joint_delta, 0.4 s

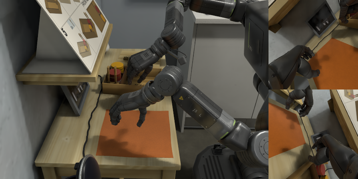R joints 111 7 -104 93 -131 65 -119, 573 89 115, 32 -18 -93, 80 59 16, 16, tips 15 25 125, 15 69 126, 7 43 74, -10 40 66, -22 39 59. L joints 50 46 -21 102 52 -78 11, 586 298 88, 10 -5 -99, -96 26 -11, 55, tips 15 -12 124, 21 -82 125, 4 -82 125, -12 -83 122, -27 -85 109. Torso joints 174. Base. Camera 542 985 641, 3 -85 -53, -100 -4 0

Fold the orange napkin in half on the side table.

R464432538404557559600499t500499500i500500500m500500500r500500500l500500500 L499531511499511461516500t500500500i500499500m500500500r500500500
